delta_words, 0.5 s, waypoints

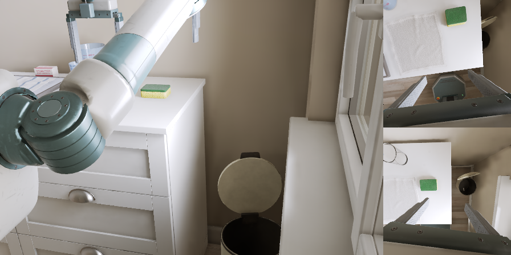R -53 226 1227, -2 100 0, 91 2 -41, 110. L -278 254 1094, 0 100 0, 97 0 -26, 128. Camera 1292, -2 40 91, 100 4 0

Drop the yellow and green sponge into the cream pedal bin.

R left 39 down 53 away 33 tipnear 1 cw 37 tipleft 5 L left 1 near 1 tipaway 0
